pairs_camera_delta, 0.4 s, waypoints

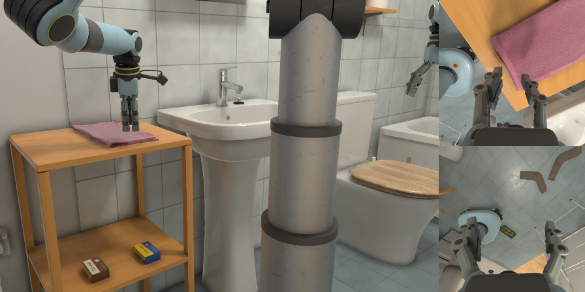R 615 -143 1064, 0 97 26, 99 4 -12, 104. L -251 -60 1050, -5 89 45, -20 -45 87, 35. Camera 1075, 0 -97 -26

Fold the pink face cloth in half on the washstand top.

R: position x=+0 y=+0 z=+0 | L: position x=-2 y=+28 z=+10 rotation rx=+0.0 ry=-23.2 rz=-6.3
